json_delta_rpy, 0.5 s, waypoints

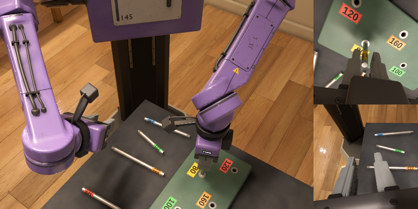R 486 -159 177, -66 37 -65, 50 87 -1, 30. L 564 62 86, -1 0 -100, 92 -40 -1, 20. Camera 964 -117 778, -64 11 -76, 17 98 -1

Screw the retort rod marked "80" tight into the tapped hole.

{"right": {"position": {"x": 0.3, "y": -0.2, "z": 0.2}, "rotation": {"roll": 0.1, "pitch": 0.2, "yaw": 0.1}}, "left": {"position": {"x": 0.2, "y": 0.1, "z": 0.4}, "rotation": {"roll": 0.0, "pitch": 0.0, "yaw": 6.1}, "grip": 0.00}}
